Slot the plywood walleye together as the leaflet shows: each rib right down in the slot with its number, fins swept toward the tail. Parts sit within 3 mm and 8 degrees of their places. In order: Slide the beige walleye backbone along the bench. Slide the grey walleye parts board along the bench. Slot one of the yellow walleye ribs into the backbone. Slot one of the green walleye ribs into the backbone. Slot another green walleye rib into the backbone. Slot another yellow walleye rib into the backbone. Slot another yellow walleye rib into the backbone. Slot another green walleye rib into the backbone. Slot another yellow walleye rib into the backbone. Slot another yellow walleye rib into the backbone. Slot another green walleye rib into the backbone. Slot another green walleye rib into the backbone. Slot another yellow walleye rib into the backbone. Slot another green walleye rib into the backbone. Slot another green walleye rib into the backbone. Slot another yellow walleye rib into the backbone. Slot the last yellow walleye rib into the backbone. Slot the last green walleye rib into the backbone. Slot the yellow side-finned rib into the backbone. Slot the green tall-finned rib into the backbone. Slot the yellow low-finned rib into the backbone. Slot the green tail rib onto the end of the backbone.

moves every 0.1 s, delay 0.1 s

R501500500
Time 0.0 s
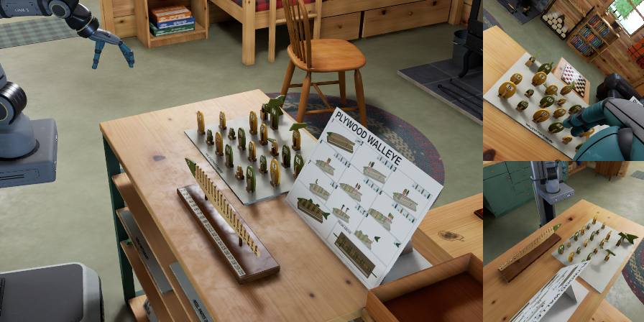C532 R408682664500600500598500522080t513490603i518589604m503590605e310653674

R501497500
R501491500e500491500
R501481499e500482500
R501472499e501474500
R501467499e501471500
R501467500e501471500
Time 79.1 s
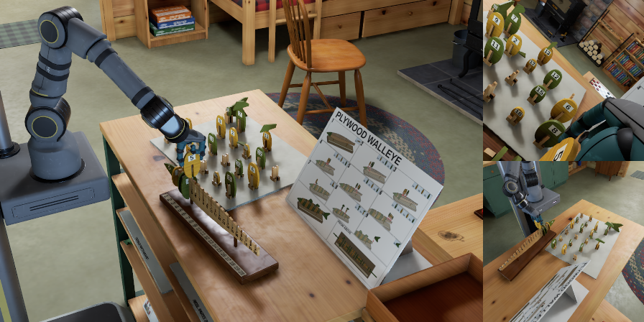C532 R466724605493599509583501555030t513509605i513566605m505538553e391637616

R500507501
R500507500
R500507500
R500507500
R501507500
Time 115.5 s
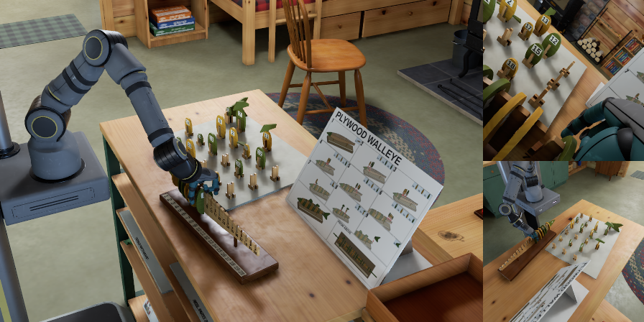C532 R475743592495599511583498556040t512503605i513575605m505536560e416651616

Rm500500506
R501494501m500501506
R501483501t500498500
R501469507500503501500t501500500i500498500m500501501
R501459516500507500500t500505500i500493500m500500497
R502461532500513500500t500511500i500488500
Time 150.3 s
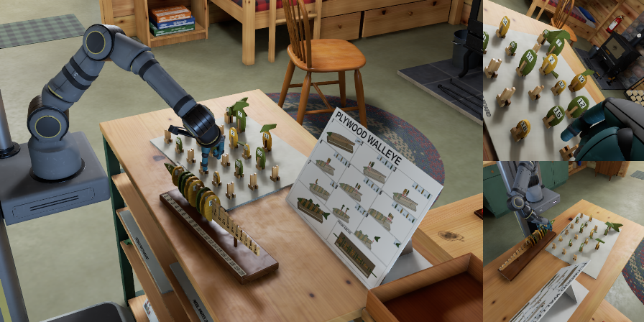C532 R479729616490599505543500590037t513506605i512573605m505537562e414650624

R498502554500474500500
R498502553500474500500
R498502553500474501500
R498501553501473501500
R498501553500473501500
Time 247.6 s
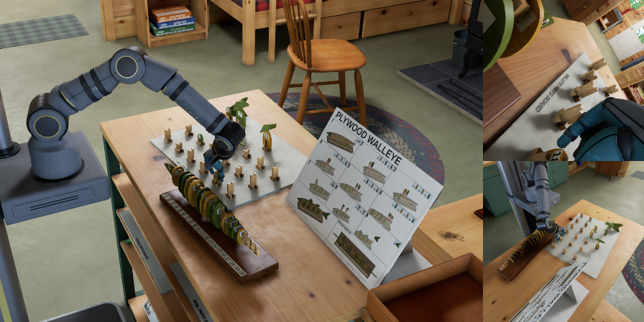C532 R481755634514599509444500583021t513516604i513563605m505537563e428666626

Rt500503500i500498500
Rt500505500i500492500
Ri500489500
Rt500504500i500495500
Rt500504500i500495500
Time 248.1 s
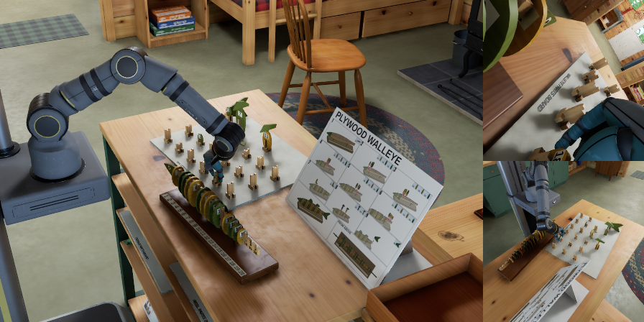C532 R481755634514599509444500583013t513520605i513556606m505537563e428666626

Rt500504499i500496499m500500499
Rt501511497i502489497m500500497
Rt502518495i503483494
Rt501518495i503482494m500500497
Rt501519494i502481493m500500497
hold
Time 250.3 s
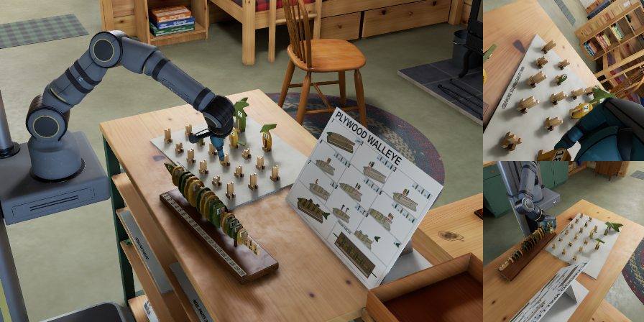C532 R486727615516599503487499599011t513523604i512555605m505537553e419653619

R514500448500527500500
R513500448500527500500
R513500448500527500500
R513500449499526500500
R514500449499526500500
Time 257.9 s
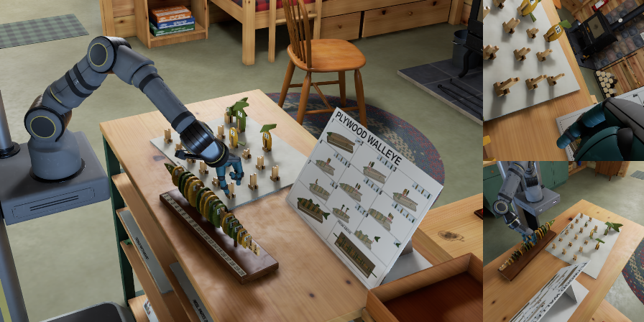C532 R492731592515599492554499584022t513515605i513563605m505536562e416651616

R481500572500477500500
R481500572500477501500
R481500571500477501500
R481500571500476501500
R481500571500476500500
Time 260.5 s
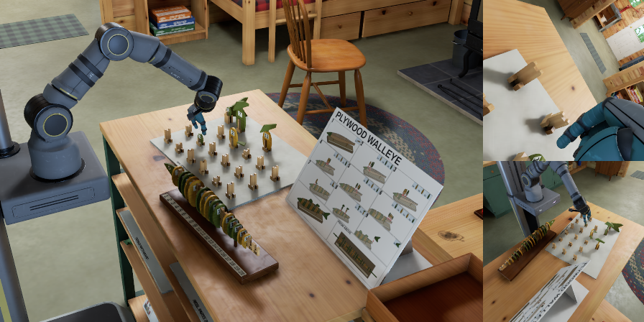C532 R465749691515598510444500583022t513515605i513563605m505536562e415658646

R500513499501500501500e504508505
R500519498
R500521498
R500517499
hold
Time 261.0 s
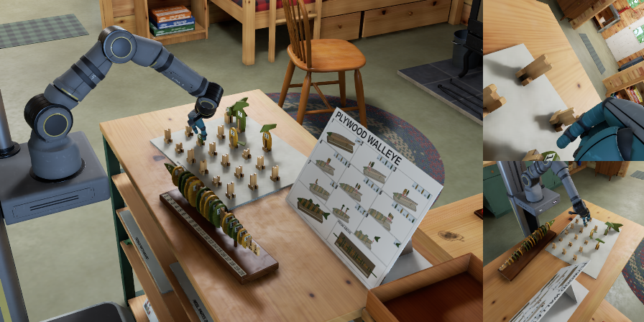C532 R465755691514598510444499583022t513515605i513563605m505536562e417661647

hold
hold
Rt500506500i500494500
Rt500511500i500490500
Rt500506499i500495499
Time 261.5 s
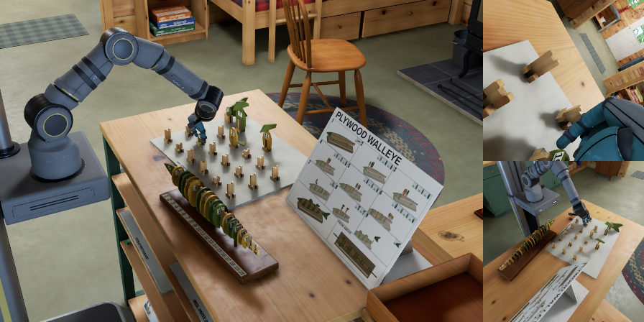C532 R465756691514598510444499583013t513520605i513557606m505536562e417662647

Rt500501500i500498500
Rt500504499i500495499
Rt501512497i501488497m500500498
Rt502519495i503482494m500500497
Rt502520494i503481493
Rm500500497
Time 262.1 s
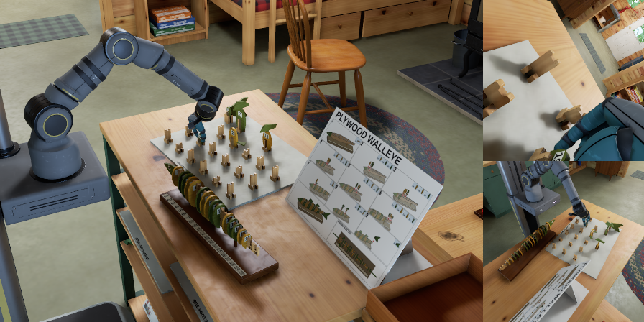C532 R465756691514598510444499583011t513522604i513554605m505536560e417662647

Ri502482494m500500497
hold
Rm500500497
hold
hold
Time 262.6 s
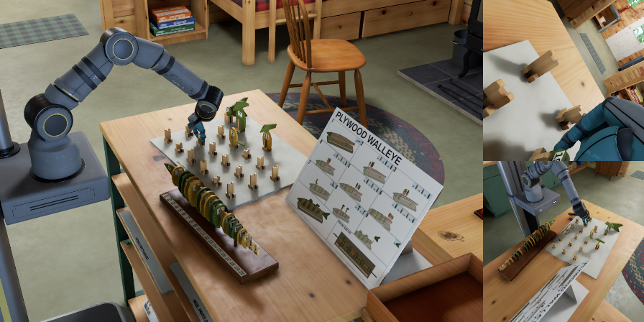C532 R465756691514598510444499583011t513522604i513554605m506536555e417662647

Rt501519494m500500498
hold
hold
R500500499
Rm500501499
hold
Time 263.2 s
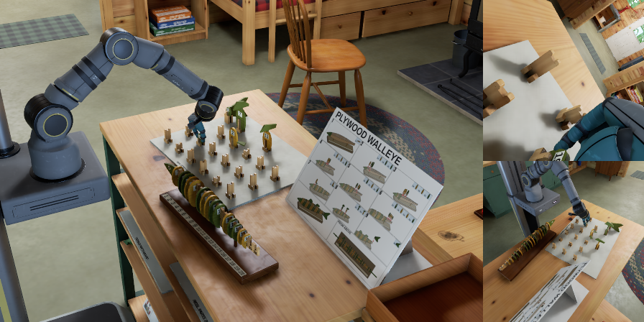C532 R465756691514598510444499583011t513522604i513554605m506536554e417661647

hold
R500486499
R501472499
R501453497500504500500
R502442492499509500500
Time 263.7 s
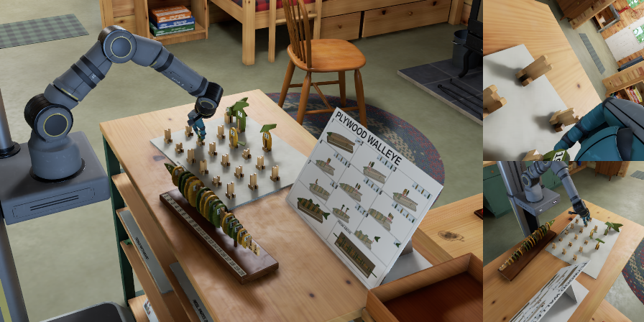C532 R465750691514598510445499583011t512522604i513555605m506537553e415658646

R505438480500514500500
R509442465500516500500
R514457449500518501500
R517473438500519501500
R519488431500520501500
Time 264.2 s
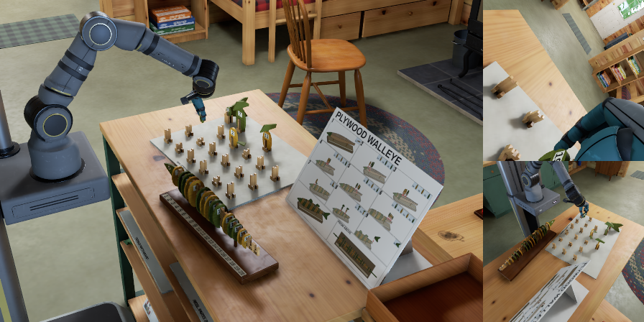C532 R469730677516598507464499593011t512522604i513555605m506537553e406647637

R520495428500521500500e497492481
R520499427500521500500
R520499427500522500500
R520500427500522500500
R520500427500523500500
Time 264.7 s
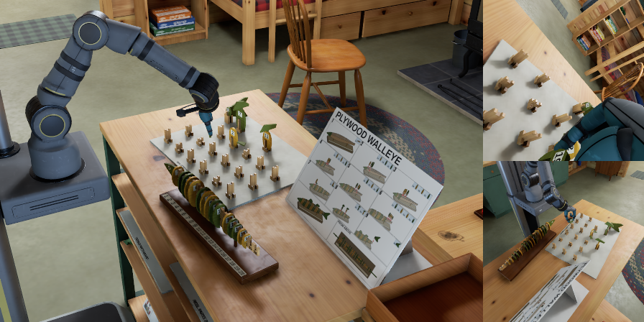C532 R477728649517598503492499600011t512522604i513555605m506537553e406644629

R521500427499523500500
R520500427499523501500
R521500427499523501500
R520500427500523500500e515509486
R520500427500523500500
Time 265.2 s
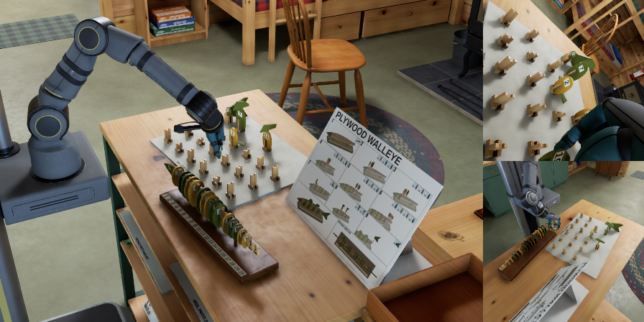C532 R486728617516599497526499596011t512522604i513555605m506537553e411646623

R520500427500523499500
R520500427500523500500
R520500427500523500500
R520500428500523500500
R521500428499522500500
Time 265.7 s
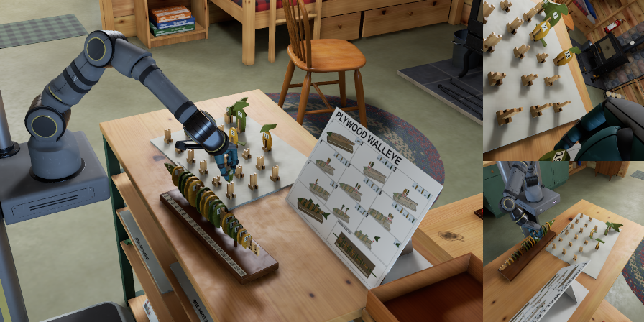C532 R493728591514599493552499585011t512522604i513555605m506537553e418652614

R521499428499522499500
R520500427499521499500e518530470
R520500428500520499500e517534467
R519502431500518500500
R518504438500516500500
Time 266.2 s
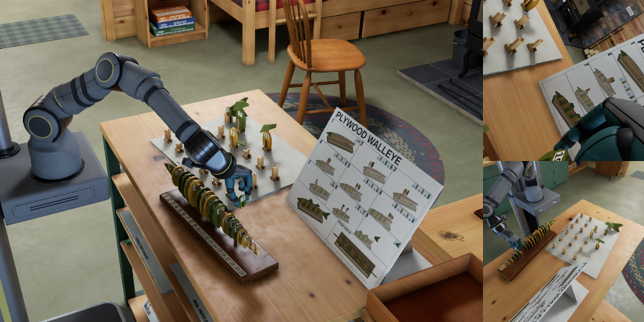C532 R501728562511599489574499567011t512522604i513555605m506537553e425664602

R515509447499513500500
R511514462499510499500
R507517476499508499500
R504514488
hold
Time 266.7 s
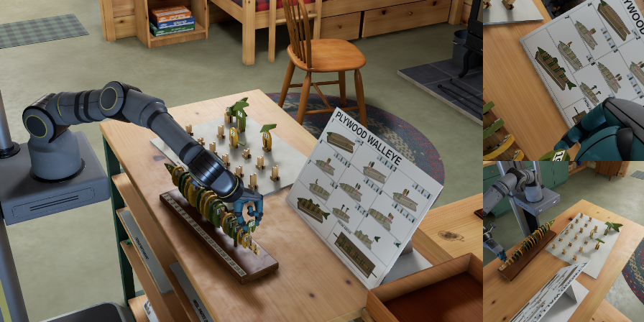C532 R505734547509599487583500556011t512522604i513555605m506537553e427676592

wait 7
R500499501
hold
hold
hold
R501500501
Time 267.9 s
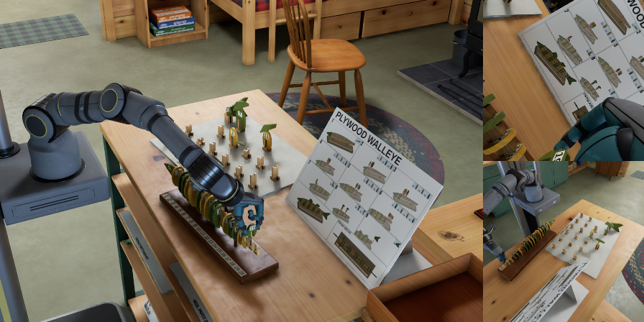C532 R505734547510599486583499556011t512522604i513555605m506537553e427676592

R501502501501500500500
R500504500
R500506500502501499500
R500506500
R500507500
R500506500501500499500
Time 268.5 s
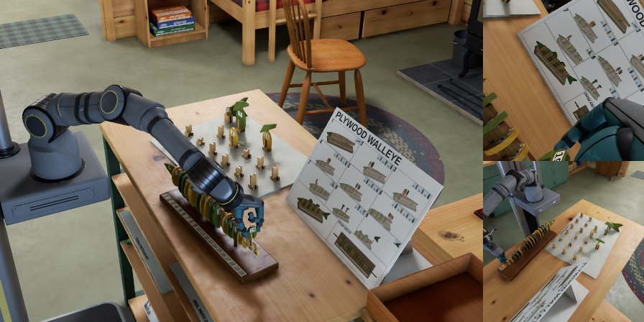C532 R505736547511599488583498555011t512522604i513555605m506537553e427677591

R500507500
R500507501
R500507501
R500506501
R500506500
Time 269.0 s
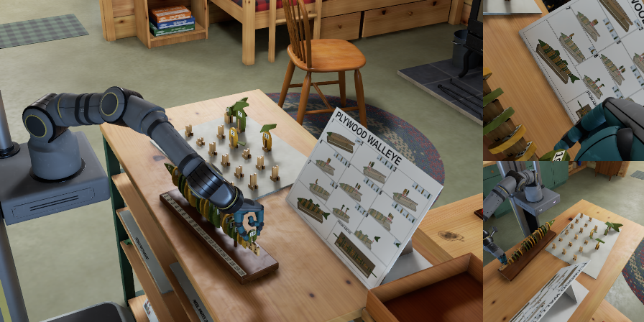C532 R505739547511599489583497555011t512522604i513555605m506537553e427678591

R500506500
R500507500
R500506501
R500506501
R500505501
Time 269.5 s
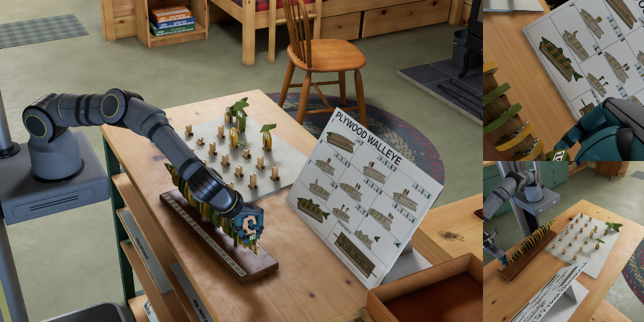C532 R505742547511599489583497555011t512522604i513555605m506537553e428678591

R500505501
R500505500
R500505500
R500505500
R500505501
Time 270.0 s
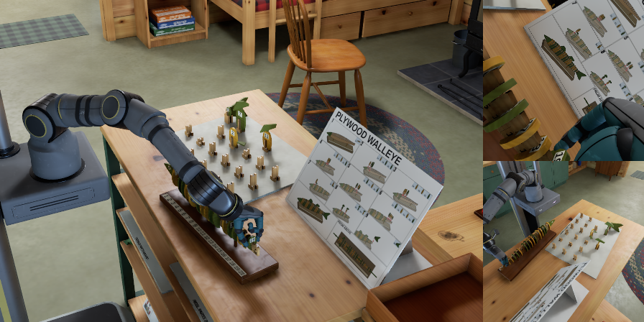C532 R505744547511599489583497555011t512522604i513555605m506537553e428679590

R500505501
R500505501
R501505501
hold
hold
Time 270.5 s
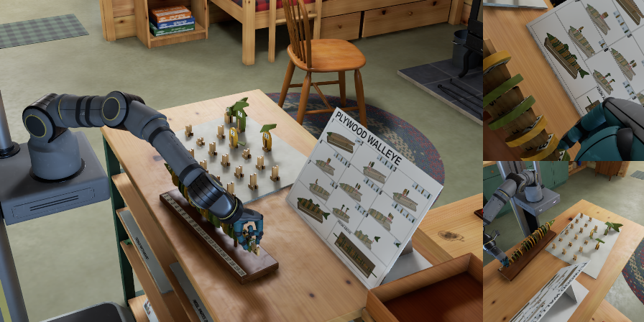C532 R505746547511599489583497555011t512522604i513555605m506537553e428680590

hold
Rt501509498i502490497
Rt500501500i500500501
Rt500499500i500501500
R500502500t500499500i500502500
Rt500498499i500502499
Rt500498500i500503500
Rt501494500i500506500m500499503
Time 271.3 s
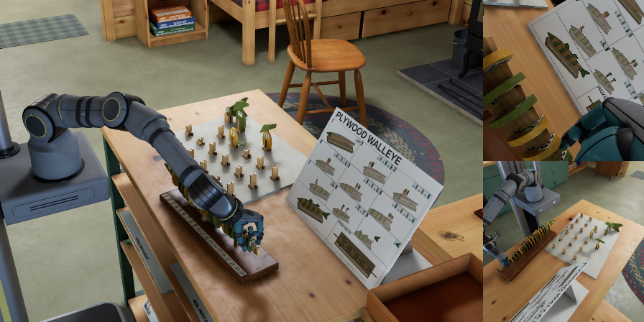C532 R505746547511599489583497555016t512519604i513558605m506537553e428680590

Rt501496500m500500505
Rt501498500i500504500m500500505
Rm500500505
R500499501m500500505
hold
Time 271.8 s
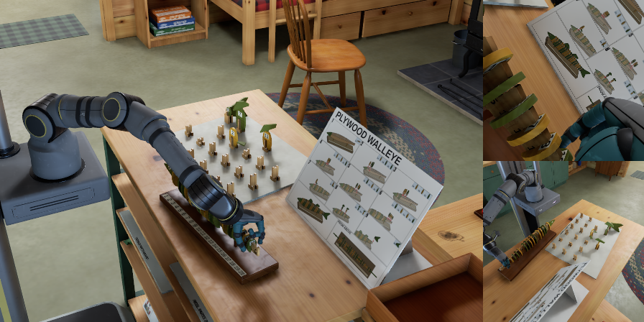C532 R505746547511599489583497555022t513515604i513563605m506537561e428680590

hold
hold
R500487500
R500474502500499500500t500497500i500503500
R499462513500496499500t500492500i500508500
R497460528499492497500t500492500i500508500e496467522
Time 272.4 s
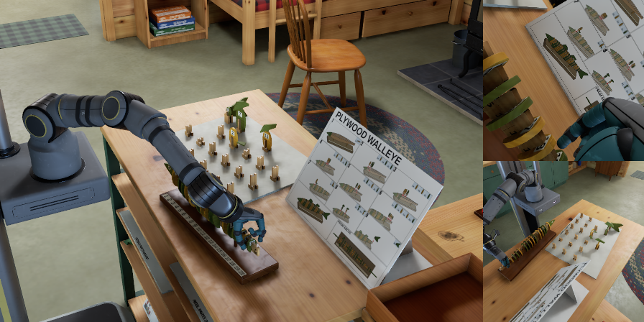C532 R505740548512599489583497556025t513513604i513566605m506537562e427677591

R495468547499487495500e495460533
R493480561498483494500
R492491570498480493500
R491497574498479493500
R491500575498478492500
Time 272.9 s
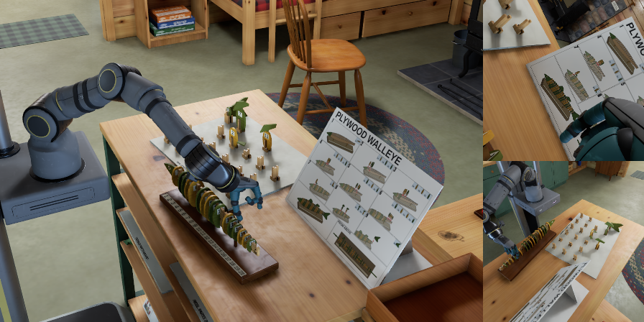C532 R503732567521597490571492570034t513508604i513571605m506537562e424662604

R491500575498477492500
R492500574498476492500
R492500573498476492500
R492501572498476492500e489487521
R492501572498476491500e490489521
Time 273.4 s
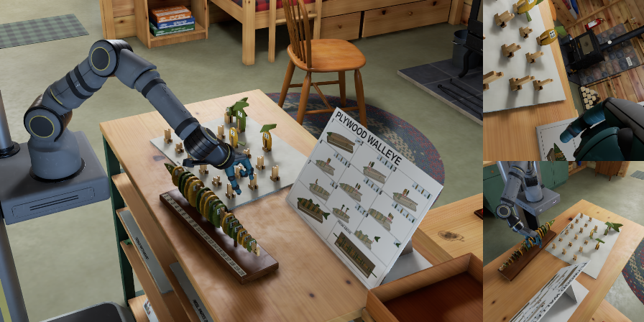C532 R500732596534594495544488589034t513507604i513571605m506537562e418653614

R492501571498476491500
R492500571498476491500
R492501570498476492500
R492501570498476492500
R492501570498476491500
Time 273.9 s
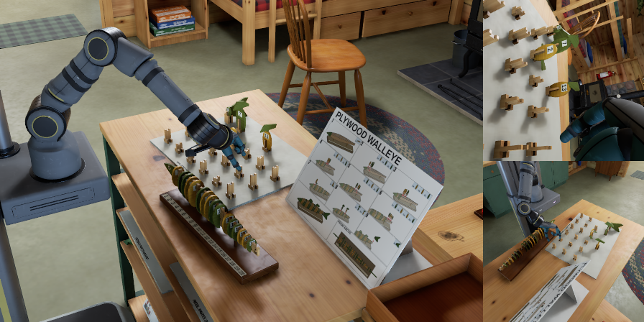C532 R497732624546589505512488599034t513507604i513571605m506537562e415650621

R493500570498476491500
R492501571498476491500
R493501572498476491500
R492501573498477491500
R493500572498478492500
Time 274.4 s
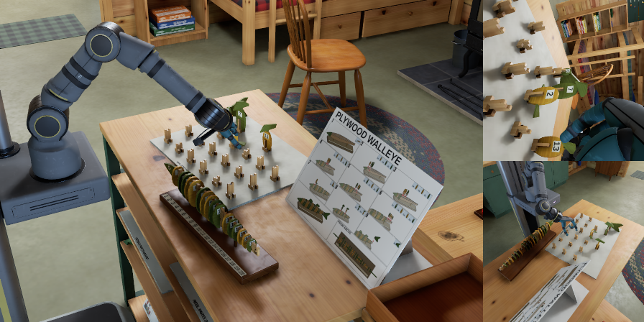C532 R494733656553583520475492597034t513507604i513571605m506537562e415650627

R493501571498479492500e504509523
R493504568498480493500e506512524
R494512560499482493500
R495518548499485494500
R497523532500489496500
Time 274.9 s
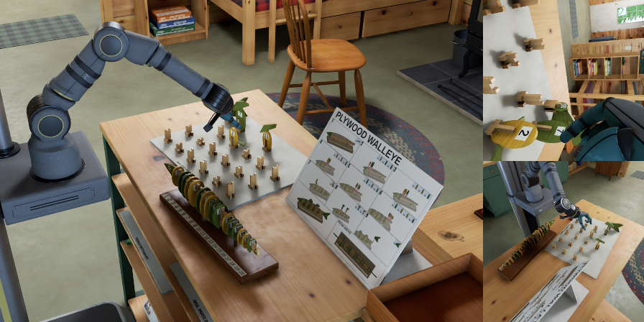C532 R492734680553578531452498588034t513507604i513571605m506537562e417655635

R498523519500492497500e513515503
R499517508e510510498
Re506505496
R500503500
hold
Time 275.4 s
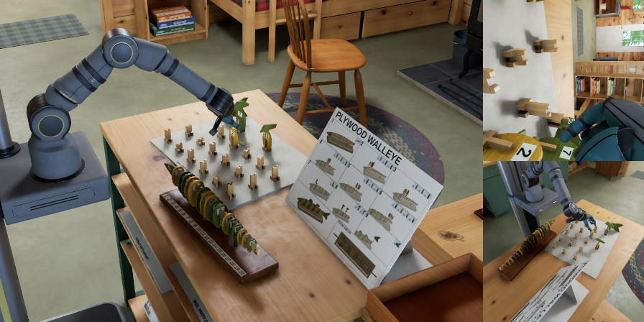C532 R491741687553577536444500583034t513507604i513571605m506537562e421659636

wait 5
R500500499
hold
hold
R500507499e507503487
R501515499e512507478
R501520499e516511472
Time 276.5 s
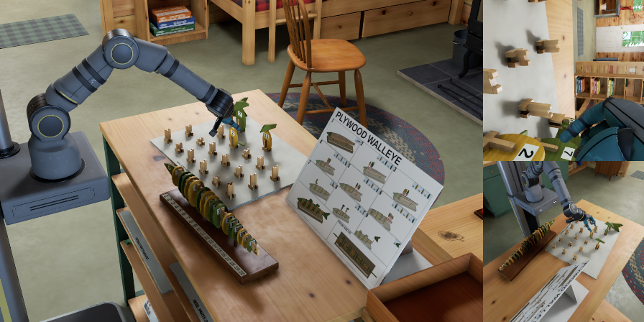C532 R491744686553577536444500583034t513507604i513571605m506537562e422659633

R502520499e515513474
R501518500e512512479
R500514500e509510485
R500509500e506507491
Re502503495
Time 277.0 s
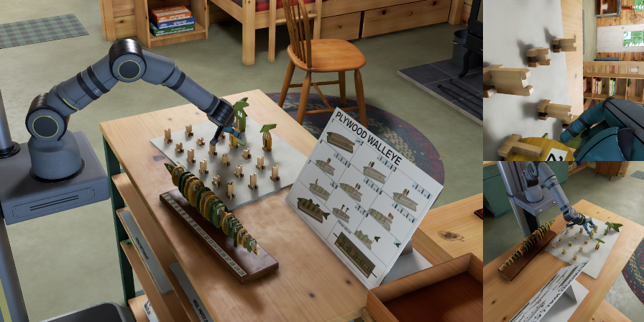C532 R492750686553577536444500583034t513507604i513571605m506537562e427664625

hold
Rt500504500i500497500
Rt500506500i500492500
Ri500490500
Rt500505500i500495500
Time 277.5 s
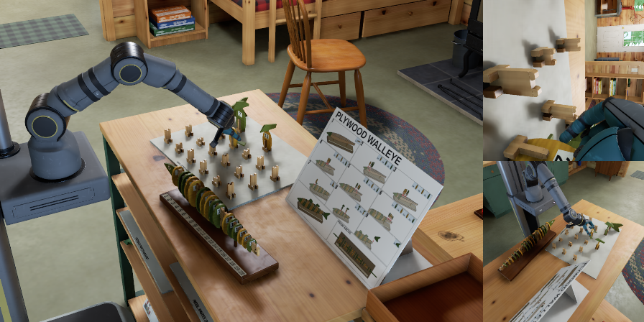C532 R492751686553577536444500583028t513511604i513567605m506537562e427664625

Rt500504500i500499500
Rt500502500i501496499
Rt500509499i501488498m500500499
Rt501516497i502481496m500500497
Rt501519496i502480495
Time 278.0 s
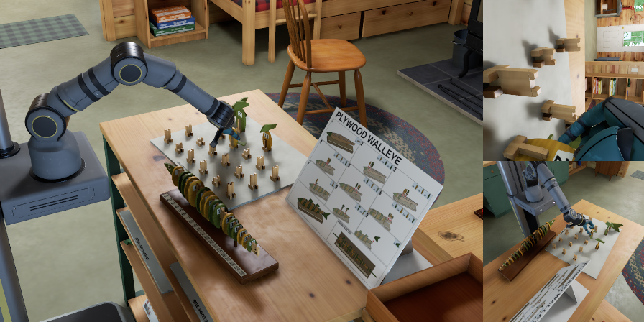C532 R492751686553577536444500583023t513514604i512563605m506537560e427664625

Rt502519496i503480495m500500497
Rm500500497
Ri503480495
Rm500500497
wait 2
R500487499m500500498
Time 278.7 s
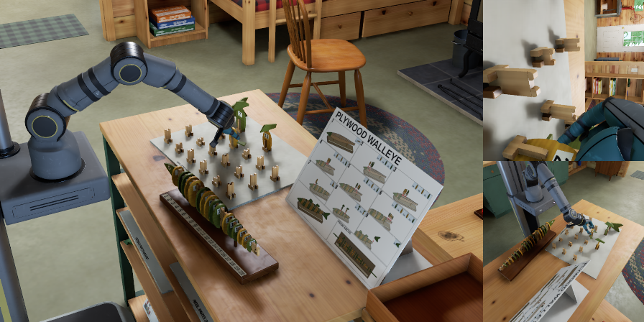C532 R492751686553577536444500583023t513514604i513563605m506537555e427664625

R500473499
R500453498500503500500
R499442496499507500500m500501498
R498437486499513500500
R496440473500518500500
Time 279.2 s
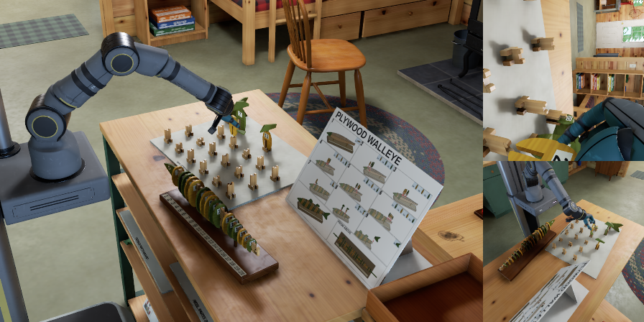C532 R491734685555577532449501586023t514514604i513562605m506538553e420654624

R494453456500522500500
R493468444500524500500
R492484437500525500500
R492493435500526500500
R492498435500526500500
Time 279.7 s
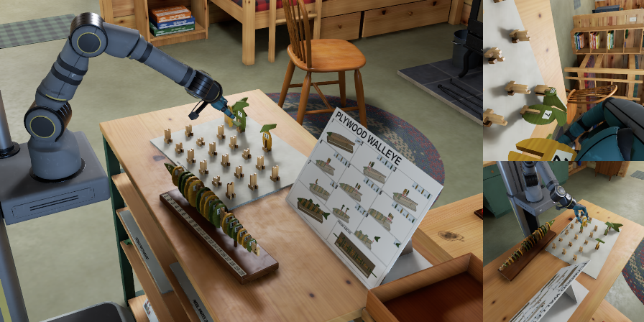C532 R489722664563576514479500598023t514514604i513562605m506538552e403642619

R492500436500526500500
R492500437500526501500
R493500438500526501500
R493500439499526501500
R494500439499526500500
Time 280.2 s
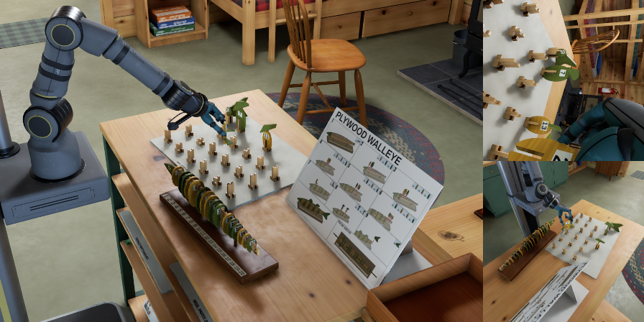C532 R486721638564577491514500599023t514514604i513562605m506538552e392637616

R493500440499526500500
R494500439500526500500
R494500438500526500500
R494500436500526500500
R493500435500526500500
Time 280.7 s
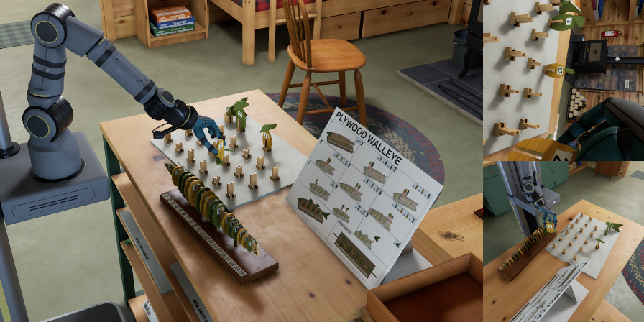C532 R483722613557577469548500588023t514514604i513562605m506538552e386635615

R493500434500526500500
R493500433499525501500
R494500434499524501500
R495500438499521501500
R495500445500518500500
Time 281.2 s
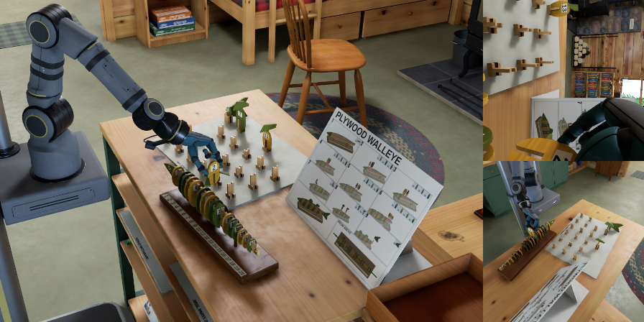C532 R480722587543577452574501567023t514514604i513562605m506538552e385635613

R496501456500514500500
R497501467500511500500
R498501479
hold
hold
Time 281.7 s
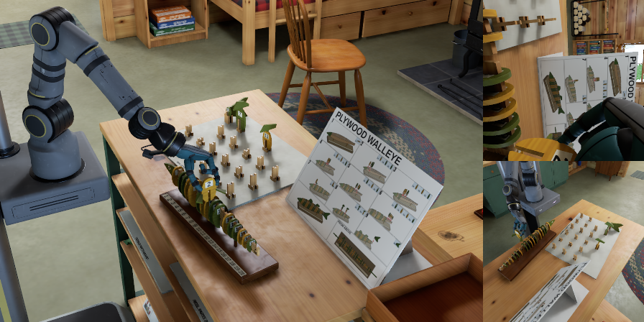C532 R478722574535577447583500556023t514514604i513562605m506538552e387636611

hold
R501500500
hold
B500503500
B500513500
B500528500
B500543500
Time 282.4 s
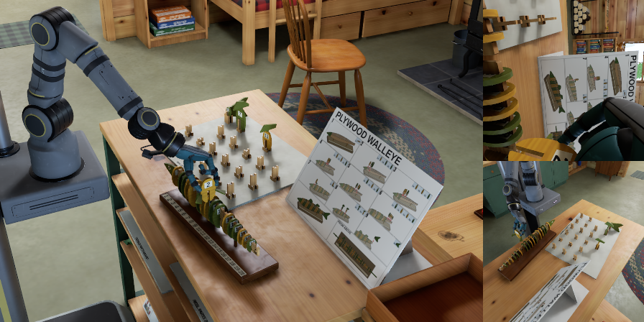C532 R476722579535577447583501556023t514514604i513562605m506538552e385636616

B500555500
B500562500
B500565501
B500563501
B500557500
